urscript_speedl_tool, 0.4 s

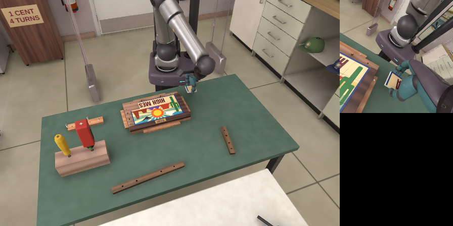R 105 764 904, 0 100 0, -23 0 97, 43, tips 15 18 124, 24 77 125, 6 77 125, -10 42 56, -22 42 51. Base. Camera 1675, 0 73 69, 100 0 0

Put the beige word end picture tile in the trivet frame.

speedl(in_tool([0.000, 0.000, 0.000, 0.00, -0.01, -0.05]), a=5)
rq_move(178)
set_thumb([0.000, 0.000, 0.000])
set_index([0.000, 0.000, 0.000])
set_middle([0.000, 0.000, 0.000])
set_ring([0.000, 0.000, 0.000])
set_little([0.000, 0.000, 0.000])
set_base([0.000, 0.000, 0.000])
